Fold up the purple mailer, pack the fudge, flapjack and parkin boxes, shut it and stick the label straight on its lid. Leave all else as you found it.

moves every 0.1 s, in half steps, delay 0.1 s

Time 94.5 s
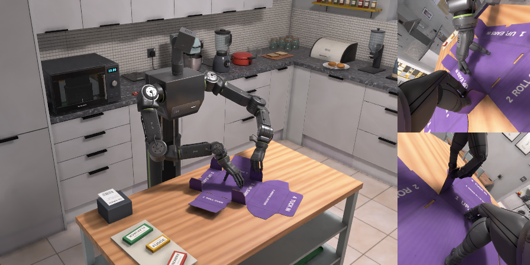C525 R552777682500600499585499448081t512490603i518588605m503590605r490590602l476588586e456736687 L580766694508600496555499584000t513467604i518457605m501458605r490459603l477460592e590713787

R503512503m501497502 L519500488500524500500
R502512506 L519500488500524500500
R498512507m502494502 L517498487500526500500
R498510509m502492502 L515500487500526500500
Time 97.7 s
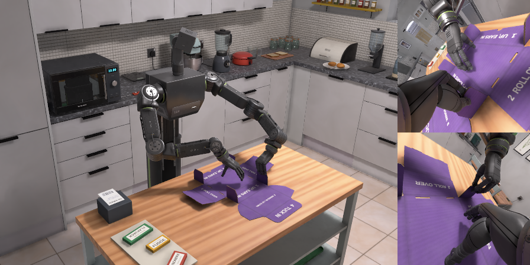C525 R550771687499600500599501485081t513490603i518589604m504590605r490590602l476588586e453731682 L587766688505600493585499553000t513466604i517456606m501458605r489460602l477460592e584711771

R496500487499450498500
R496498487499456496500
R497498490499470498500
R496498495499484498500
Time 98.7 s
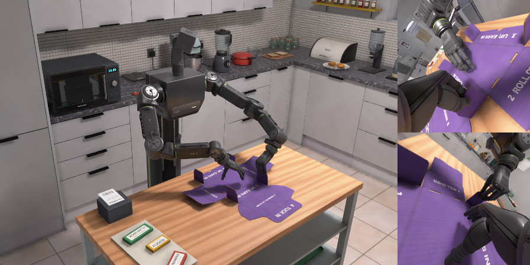C525 R550771684500600500599500516081t513490603i518589604m503590605r490590602l476588586e452726678 L587766688505600493585499553000t513466604i517456606m502458605r489460602l477460592e584711771

R497498505e503492495
Re503492495
R497498505
hold
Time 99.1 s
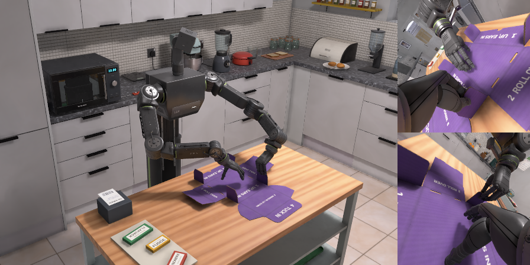C525 R550771684500600500599500516081t513490603i518589604m503590605r490590602l476588586e452725678 L587766688505600493585499553000t513466604i517456606m502458605r489460602l477460592e584711771

hold
hold
R500512508500506500500
R502526514500512500500
R503534516500512500500
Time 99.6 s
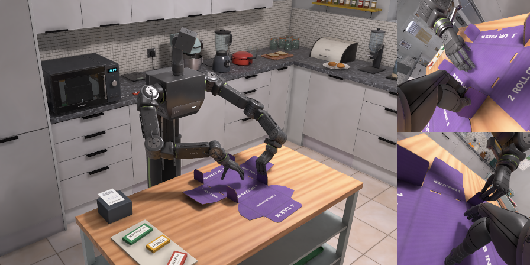C525 R550772685500600500599500515081t513490603i518589604m503590605r490590602l476588586e452725678 L587766688505600493585499553000t513466604i517456606m502458605r489460602l477460592e584711771

R501534510
R497532505500504500500
R499528502
R499520502 Lt499468481i499522488
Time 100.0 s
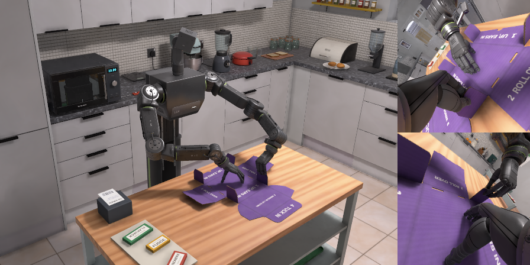C525 R550777686501600500599499510081t513490603i518589604m504589605r490590602l476588586e453728680 L587766688505600493585499553000t513466604i517456606m502458605r489460602l477460592e584711771

R496518501
hold
R498516501
hold
Rm500500502
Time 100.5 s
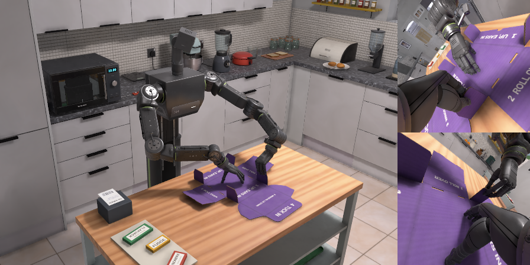C525 R550778686502600500599498510081t512489603i518589604m503590604r490590602l476588586e452729681 L587765688505600493585499553000t513466604i517456606m502458605r489460602l477460592e583711770

L501500502497496497500
L500498508491488492500
Rt501501500 L502496512486482488500
L501494516483480486500e529502569
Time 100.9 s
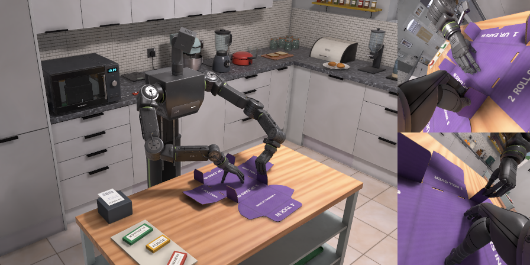C525 R550778686503600500599497510081t513489603i518589604m504589605r490590602l476588586e452729681 L587765688508599491583498556000t513466604i517456606m502458605r489460602l477460592e584712772

L498492520478482482500
L490490522472488477500
Rm499500502 L482490524467494472500
L476490526465498469500
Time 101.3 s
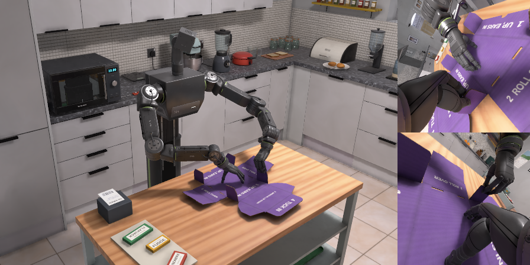C525 R550778686503600500599497510081t513489603i518589604m504590605r490590602l476588586e452729681 L587765691520596480577497564000t512466604i517457605m502457605r489459603l477460592e589712784

L474494525463500467500
L472498525462500465500
Rt501501500 L468500526469502472500
Rm498499502 L467504529
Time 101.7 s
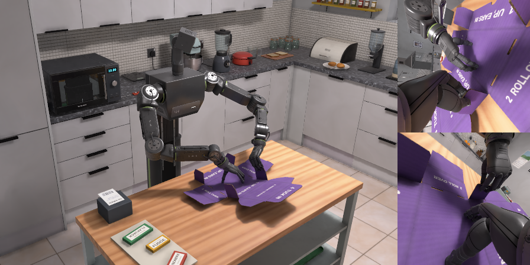C525 R551778687503600500599497511081t512490603i518589604m504591605r490590602l476588586e452729681 L584764694537585462576496565000t512466604i517457605m502457605r489458603l477460592e591714796

L471506523
Rt502502500 L482506516497500497500
hold
Rt502503501m497498501
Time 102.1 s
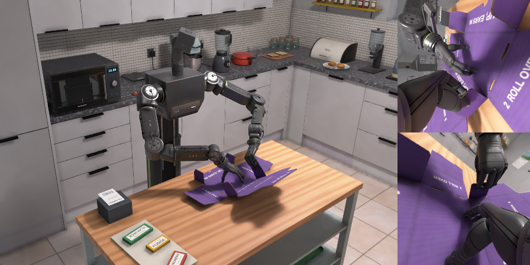C525 R550778687503600500599497511081t512490602i518589604m505591605r490590602l476588586e452729681 L580764697542579456576496565000t511467604i517457605m502457605r489459602l477460592e591715802

Rt503505501
Rt503505502m496497501
hold
Rt503504501
Rt503503500m496497502
Rm495496502
hold
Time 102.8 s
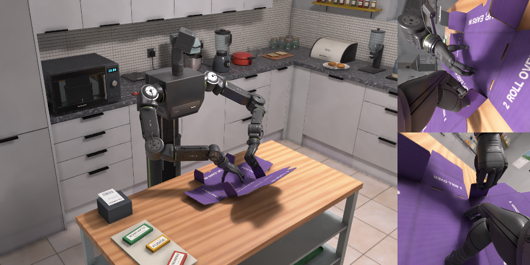C525 R550778687503600500599497511081t513491603i518589604m505591605r490590602l476588586e452729680 L580764697542579456576496565000t511467604i517457605m502457605r489459602l477460592e591715802

hold
hold
Rm495495502
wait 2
Rm495495502
Rm495494502 Lt502468481i499520489r501505497
hold
L494506508502498501500
L489512518502496501500
L483520526503494503500t502467481i499520489r501504498
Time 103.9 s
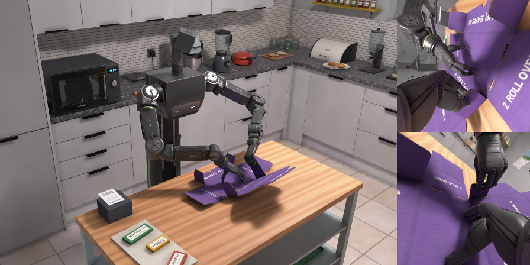C525 R550778687503600500599497511081t513491602i518589604m504591605r490590602l476588586e452729681 L580764698542579456576496565000t511467604i517457605m502458605r489459601l477460592e591716802

Rm495494502 L476526530506494507500
L472534531511496509500
Rm497493502 L471542530515498514500t504467481r501503499l501502499
Rt501502501m498493502 L475546526517498516500
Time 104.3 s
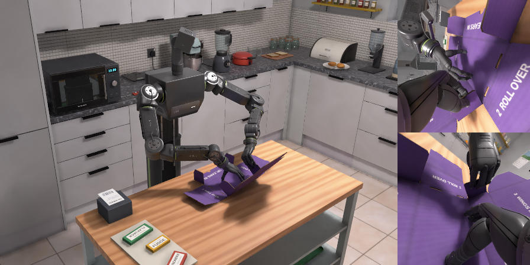C525 R550778687503600500599497511081t513491602i518589604m501591605r490590602l476588586e452729681 L576766702542581458575496567000t509467604i517457605m502458605r488459601l476459592e591717805

L479550521520500517500
Rm499493502 L486548515517500516500t507467481l499501499
L494538508
Rm500493502 L504518501505498503500
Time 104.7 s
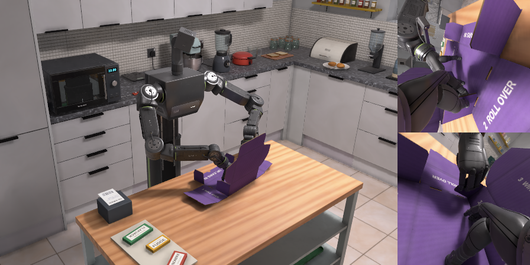C525 R550778687503600500599497511081t513491603i518589604m500591605r489590602l476588586e453729681 L572772706535587464575497566000t508467604i517457605m502458604r489459601l477460591e590718805

Rt501503500 L517492488496498493500t509466481m502508497l498501500
Rm501492501 L531472478490498486500
Rt501502500 L540460467485500486500m501507497l498501500
Rm502491502 L540462467488500487500t504480492i499511495m500504498r501503499l499501500
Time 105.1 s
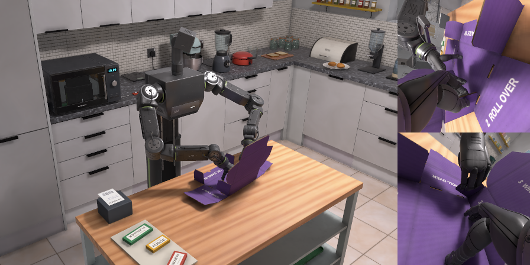C525 R550778687502600500599498510081t514491603i518589604m501591605r489590602l476588586e453729681 L574769704539584461574496567000t510467604i518457605m504458605r488458602l476459592e590718806

L530476476t499498499i500501500m500501499r500501500l501500500
Rm502491503 Lt499501500i500499500m500500499r500499500l501499500
Rt499503501m502491503 Lt499501499i500498500m500499499r500498499l501498500
Lt500501499i500498499m499498499r500497499l500497500
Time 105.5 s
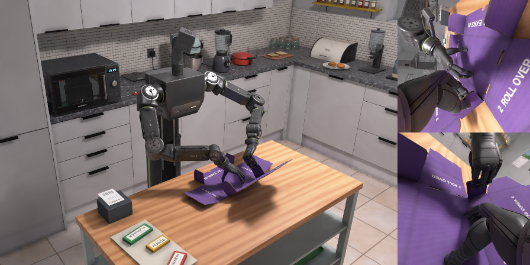C525 R551778686503600500599497510081t515491602i518589604m502590605r490590602l476588586e453729681 L579765700542580458574496567002t509470605i518456605m504456605r489457602l476458592e591716804

Rm502491502 L500498500i500497500m499497500r500497500l499496500
Rt498503500 Lt501506500i500492500m500491500r500490500l500489500
Rm503491502 Lt502509501i500489501m500489501r500489500l500487500
Lt503506500i500491500r501491500l500492500
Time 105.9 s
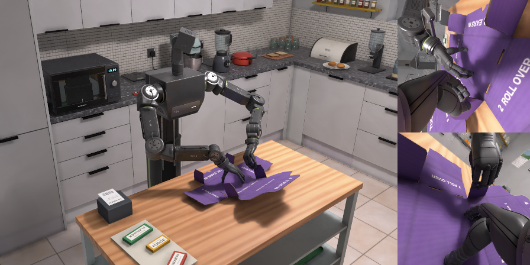C525 R551778686503600500599497510081t514491602i518589604m502590605r490590602l476588586e452729681 L579765700542580458574496567015t510475604i518448605m503448605r488448601l476447592e591716805

Rt497503500 Lt502503500r501495501l501494500
Rt497503501 Lm500498500
Lt501500500
Rt497503501m503490503 L497488503t501501500i500499500m500498500r500498500l500498500
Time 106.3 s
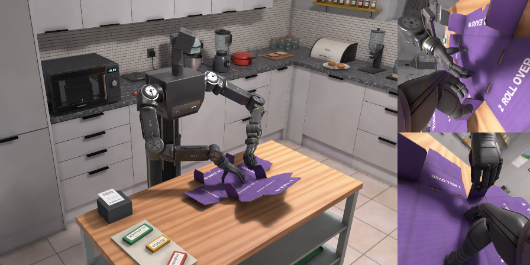C525 R551778686503600500600497509081t514491602i518589604m502590605r490590602l476588586e452729681 L579765700542580458574496567022t512478604i518443605m503444605r489443602l477442592e591716805

Rt496503500 L493460506
Rt496503500 L484440515502500501500t500502500i500498500l500498500e514470511
L468440533505500503500
Rm504490502 L450456550506500507500
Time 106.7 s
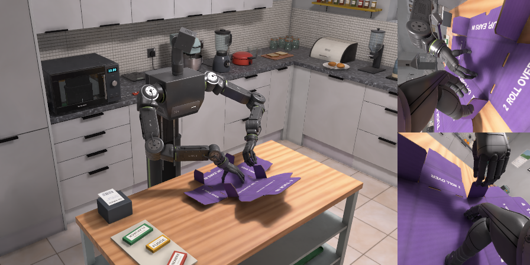C525 R551778686503600500600497509081t513491602i518589604m503590605r490590602l476588586e452729681 L577759702542580458574496567025t513479604i518442605m503442605r489441602l477440592e592714806

L434478566509500510500
L425492577510500512500
L419500583512500511500
L417504586512500511500
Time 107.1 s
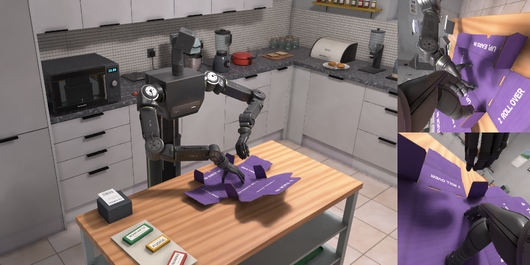C525 R551778686503600500600497509081t513492602i518589604m503590605r490590602l476588586e452729681 L565755714538585462574496567026t512480604i518441605m503442605r489441602l477439592e593711813

L415504584512500513500
L426504573512500511500
L452504548
hold
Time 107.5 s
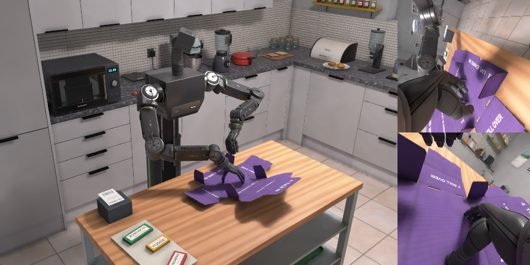C525 R551778686503600500600497509081t513492602i518589604m503590605r490590602l476588586e452729681 L554755725533588467575497567026t512480604i518441605m503442605r489441602l477439592e592711819

hold
hold
L498500501
Rm504489501
hold
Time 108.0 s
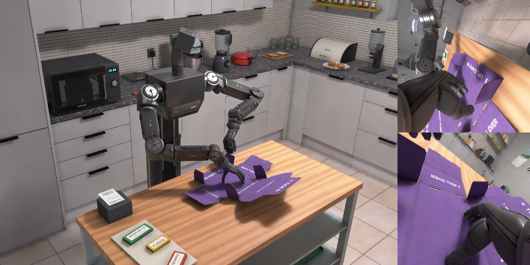C525 R551778686503600500600497509081t513492602i518589604m503590605r490590602l476588586e452729681 L552756727533589468575496566026t512480604i518441605m503442605r489441602l477439592e592712820

hold
Rm502492502
hold
Rm501495502
Rm501495502
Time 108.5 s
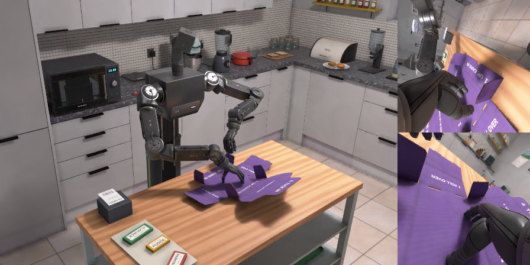C525 R551778686503600500600498510081t512492603i518589604m506586605r490590602l476588586e453729681 L552756727532589468575497566026t512480604i518441605m503442605r489441602l477439592e592711820

Rm500496502
Rm500496502 L498514501t500498500i500501500m500501500l500501500
Rm500497503 L496534501500498500500t501492498i500504499m501503499r500502500l500502500
Rm499498503 L496550499t500498500i500501500m500501500
Rt499502500 L498558499t501490498i499505499m500503499r500501500
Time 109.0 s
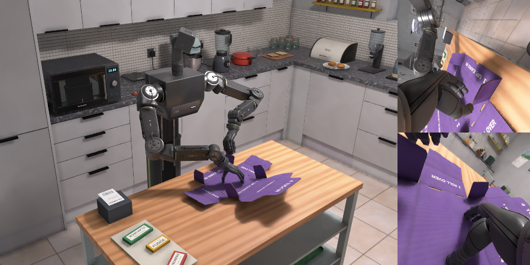C525 R550778687503600500599497510081t511493603i518589604m505587606r490590602l476588586e452729681 L552760727533589468574497567019t513475603i518444605m503444605r489443602l477441592e591713820

Rm499499502 L499546498t500503501i500500501m500499500
L500530500t500495499i500503500m500502500
Rt500501500m498500501 Lt499505502i500498501m500499501
Rt501501500m498501501 Lt499503501i500500501r500501500
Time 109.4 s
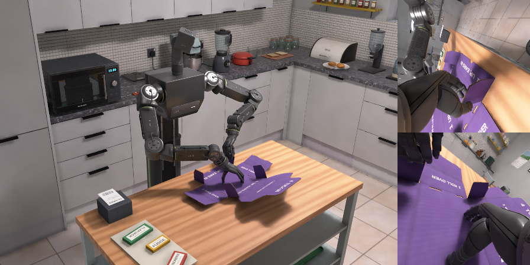C525 R550778687503600500599497510081t511493602i518589604m505587606r490590602l476588586e452729681 L552765727533589468574497567015t513473603i518445605m503445605r489443602l477441592e590716820

Lt500499501i500504500m500505500r500505500l500505500
Rt502501501m498502501 Lt500495500i500507500r500505500
Li500507500m500505500r500506500l500505500
Rm497503501 Lt500495500i500506500m500505500r500506500l500506500
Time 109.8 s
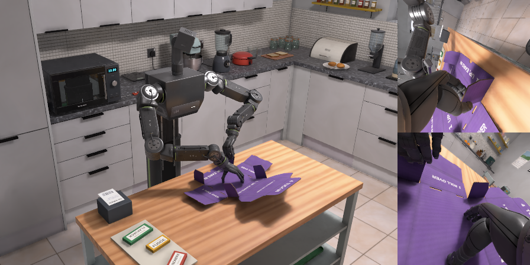C525 R550778687503600500599497510081t511493603i518589604m504587606r490590602l476588586e452729681 L552766727533589468574497567009t513472604i518450606m503449605r489448602l477446592e590716820

Rt503500500 Lt500496500i500507500m500505500r500506500l500506500
Rt503500500m497504501 Lt500496500i500506499m500505500r500506500l500506500
Lt500495500m500505500r500506500l500506500
Rt503500500m497505500 Lt501492497i499507497m500502499r500507500l500508500
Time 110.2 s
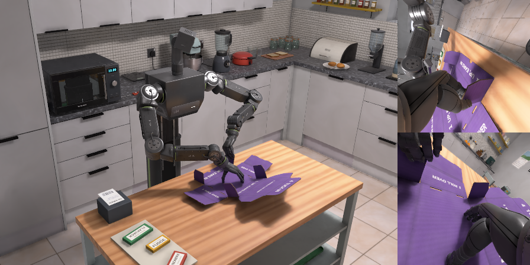C525 R550778687503600500599497511081t512493603i518589604m504587606r490590602l476588586e452729681 L552766727533589468574497567001t513470605i518457606m503455606r489456603l477454592e590716820

Rt504500500m497505500 Lt503477489i499511495m501504497
Rm497506500 Lt505466480i498517491m501506495
L500500500t505465479i498519490m500506496
Li497522489m500507497r502506497
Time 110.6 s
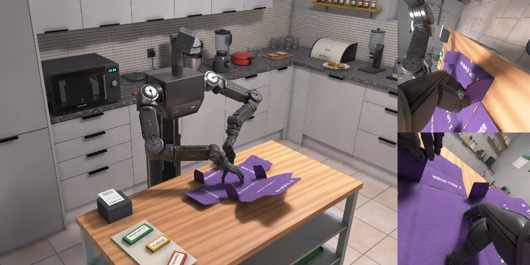C525 R550778687503600500599497511081t512493603i518589604m504588606r490590602l476588586e452729680 L552766727533589468574497567000t513466604i518456606m504457603r489460603l477460592e590716820

Rm496507500 Lt504468481r502507496
Rt504500501 Li497523488
Lr501506497
hold
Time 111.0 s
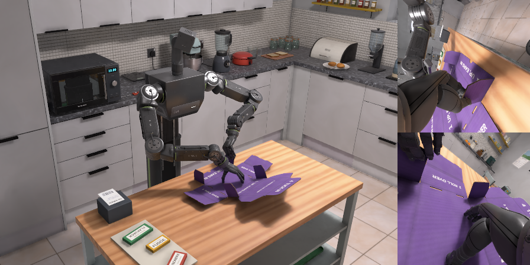C525 R550778687502600500599498511081t513493603i518589604m503591605r490590602l476588586e453729680 L552766727533589468574497567000t513467604i518457606m504458604r490461602l477460592e590716820

Rt504500500m498503500
hold
Rm499502500 L501498498503498503500
Rm499501500 L505496494509498510500
Rm499500500 L510494491515500514500
L513492488518500518500
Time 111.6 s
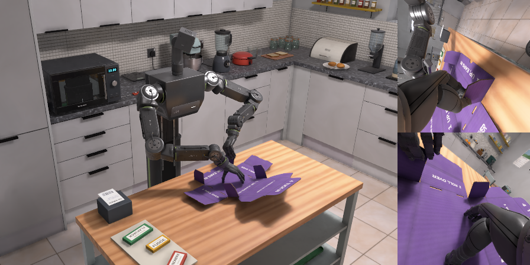C525 R550778686502600500599498510081t514493603i518589604m502593605r490590602l476588586e453729680 L552766727531590470574497567000t514467604i518457606m504458604r489461602l477460592e590716820

Rm500499501 L514492485518500520500
L514494483521500521500
Rt502500500m500498501 L516494483521500523500
Rm500497501 L516494483524500524500
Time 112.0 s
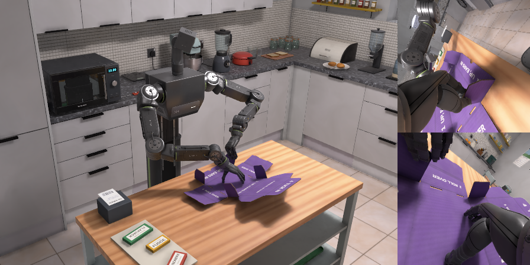C525 R551778686501600500599499510081t514493603i518589604m502593605r490590602l476588586e453729680 L554765725520596481574498567000t514467604i518457606m504458604r489462602l477460592e592713814

Rt502500500m501497501 L521498479525498526500
Rm501496502 L524502474527498527500
Rm502495502 L528508469521500523500
Rm502494502 L531516465512500513500e499502456
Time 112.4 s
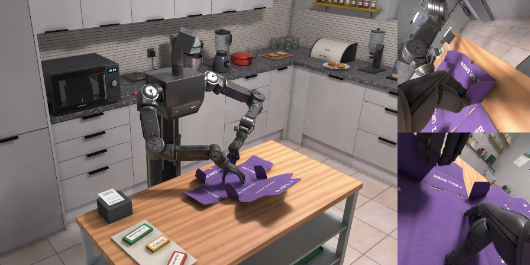C525 R551778686501600500599499510081t514493603i518589604m501593604r490590602l476588586e453729680 L556765723507600493574499567000t514467604i518457606m504458604r490462602l477460592e592713810

Rt502500500m503493502 L533524463e498506465
L533534465499500498500t502467480i497521489m500507496
Rm503492502 L531542465
Rt501500500m504491502 L529550470
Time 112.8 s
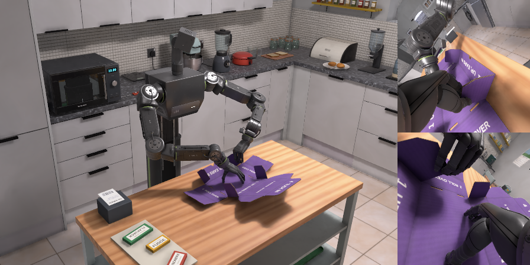C525 R551778686501600499600499510081t514493603i518589604m502593604r490590602l476588586e453729681 L561767717501600498575500567000t514466604i518457606m502457604r489461603l477460592e592714802

L524552476t502468482m502510495
Rm504490502 L520552482
Rm503490502 L513544488t503469482i497523488m503512493r500501500
Rm503489502 Li497522489r500501500
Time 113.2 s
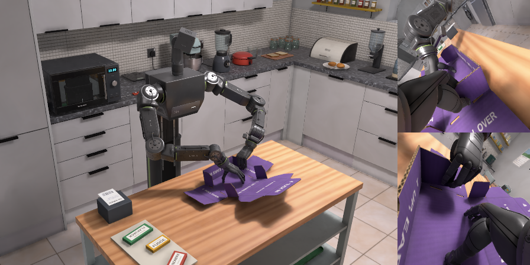C525 R551778686502600500600498510081t515493603i518589604m503593604r490590602l476588586e453729680 L565772713501600498575500567000t513466604i519456606m501456605r491466600l477460592e591716799

Rt499501500
Rm502490502 L500512500499500496500
Rm501491503 Lm498510493
hold
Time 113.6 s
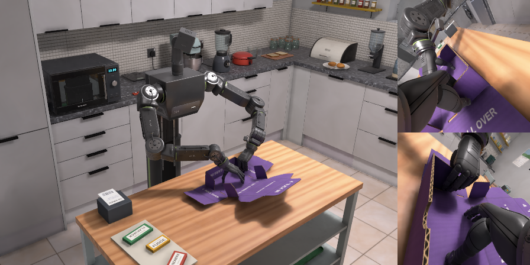C525 R551778686502600500600498510081t514493603i518589604m505589605r490590602l476588586e453729680 L566775712502600498574500567000t513466604i518456606m505456605r490466600l477460592e590718798

Lm500511493
hold
Rm500493502
hold
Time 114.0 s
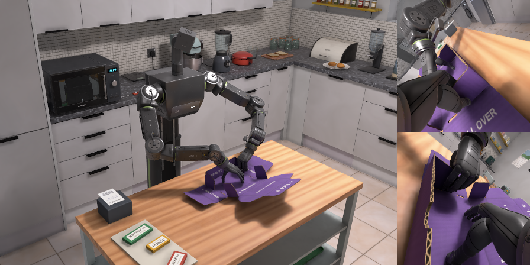C525 R551778686503600500599497510081t513493603i518589604m505588605r490590602l476588586e453729681 L566775712502600498574500567000t513466604i518456606m507456605r490466600l477460592e590718798

hold
Rm500494502
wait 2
R496512499502498506500t500503502i500499501m499490502r500498500l500498501
R490478495502488506500t499507503i499494501m499487501r500494500l501496502 Lt504469482m497512492
R486438488499474504500t499511503i499493501m499493501r500498500l500499501
R482406480497466503500t499507501i500493501m500493500r500495500l500496502
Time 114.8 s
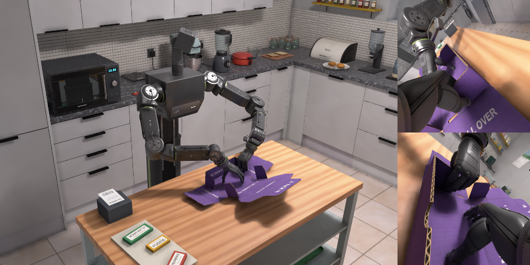C525 R550777686501600500599499513073t513497605i518584605m503581606r490586602l477585587e452727679 L566775712502600498574500567000t513466604i518456606m505456605r490466600l477460592e590718799

R480394477494462500500t500502499i500495500m500497499r500492500l500493503
R479412473491462497500i500495500m500497499r500488500l501491504 L499508504
R481432464486464494500t500501499i500494499m500496499r500489500l500495502
R481456458478464490500t500504500i500495500m500495500r500495500l500496501
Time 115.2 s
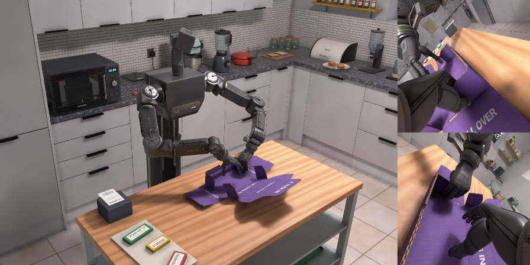C525 R547761682502600496594499533063t513502605i517577605m503577605r490576602l477576591e450720674 L566775712502600498575500567000t513466604i518456606m504456605r490466600l477460592e590718799

R479474452474466489500t500505500i500495500m500495500r500495500l500495500
R481484449471468488500t500505500i500494500m500495500r500496500
R480488448471468488500t500505500i500495500m500495500r500495500l500497499
R480490448471468486500t500505500i500495500m500495500r500496500l500497500
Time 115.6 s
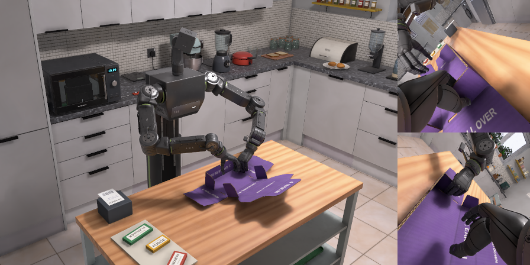C525 R544757674510598483586499550050t513507604i517570605m503571605r490569602l477570592e447717672 L566775712502600498575500567000t513466604i518456606m504456605r490466600l477460592e590717799

R479490446471468486500t500505500i500495500m500495500r500495500l500495500
R480490448471468486500t500504500i500495500m500495500r500496500
R480492448471468486500t500504500i500495500m500495500r500495500l500495500
R480492448471468486500t500504500i500495500m500495500r500496500
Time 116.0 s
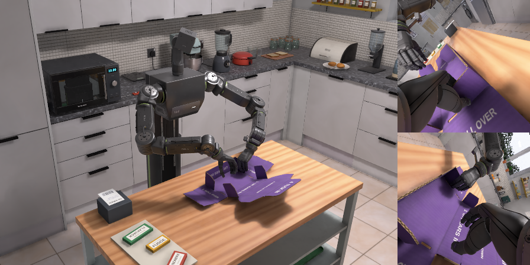C525 R542755665522593471576502565039t513513604i517564605m503564605r490564602l477565592e442715671 L566775712502600498574500567000t513466604i518456606m504456605r490466600l477460592e590717799

R481492449473470487500t500504500m500496500
R485494463480480489500t500504500
Rt501509498i500495499m500497499
R496498493495496497500t500501500i501500500m500499500
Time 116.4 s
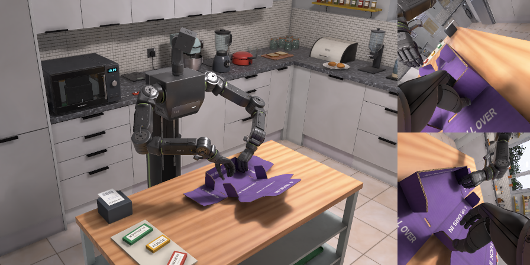C525 R539754657534586463566507575029t513518604i517559605m503560605r490560602l477562592e439715670 L566775712502600498574500567000t513466604i518456606m504456605r490466600l477460592e590717799

Rt500499500i500501500
hold
Rm500501500 Lt505470483i498521489m500513492r500501499
R504510499t500502500m500499500r500498500l500498500
